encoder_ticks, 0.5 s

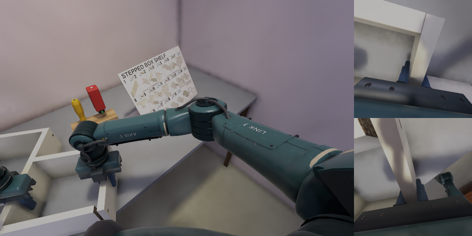R joints 71 -1 -93 71 -102 82 82, 427 77 66, -9 1 -100, -16 -99 0, 18. L joints 93 53 -123 94 -89 61 -149, 450 313 59, -4 1 -100, 15 99 0, 18. Torso joints 406. Base. Head -22 42. Camera 107 -31 581, 69 -28 -67, -37 -93 0
2861,2038,991,2855,891,2985,2979,18,3106,2647,645,3118,1039,2744,357,18,406,0,0,2048,1799,2526

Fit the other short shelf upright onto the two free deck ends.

2859,2037,989,2862,888,2982,2986,0,3102,2647,648,3115,1050,2742,342,0,406,0,0,2048,1799,2526
